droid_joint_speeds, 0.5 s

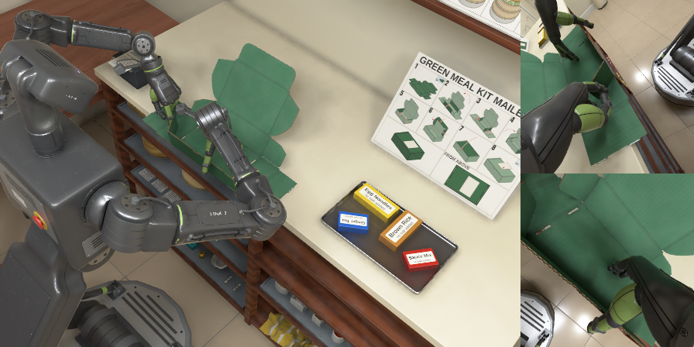R joints 65 27 -69 109 54 -96 61, 436 -55 885, -29 -6 -95, 94 18 -30, 96, tips 15 -10 123, 21 106 124, 4 107 125, -12 107 121, -28 104 102. L joints 94 52 -106 95 116 -61 -57, 456 208 886, -1 15 -99, 1 99 15, 0, tips 33 -78 95, 29 -109 122, 5 -41 64, -10 -38 59, -22 -38 55. Torso joints 388. Base. Camera -288 -831 2084, 50 42 -76, 68 -73 5

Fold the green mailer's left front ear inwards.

[0.00, 0.00, 0.00, 0.00, 0.00, 0.00, 0.00, 0.00, 0.000, -0.002, 0.000, 0.000, 0.000, 0.000, 0.000, 0.000, 0.000, 0.000, 0.000, 0.000, 0.000, 0.000, 0.000, 0.04, -0.25, -0.06, 0.11, -0.09, 0.18, 0.34, 1.00, 0.000, 0.000, 0.000, 0.000, 0.000, 0.000, 0.000, 0.000, 0.000, 0.000, 0.000, 0.000, 0.000, 0.000, 0.000, -0.001, 0.000, 0.000, 0.000]
